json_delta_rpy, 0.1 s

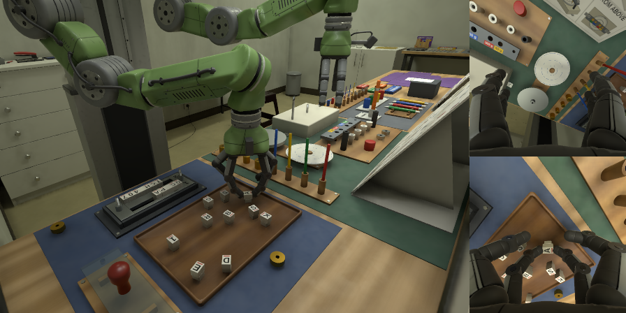R 465 71 837, 0 0 -100, 57 82 0, 46, tips 18 -31 131, 18 31 130, -18 16 149, -18 -16 149. L 466 364 995, 0 0 -100, 57 -82 0, 126, tips 18 74 147, 18 -74 147, -18 -74 147, -18 74 147. Base. Camera 842 -270 1172, -69 57 -45, 65 76 -3

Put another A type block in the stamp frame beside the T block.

{"right": {"position": {"x": -0.1, "y": -0.3, "z": 2.9}}}
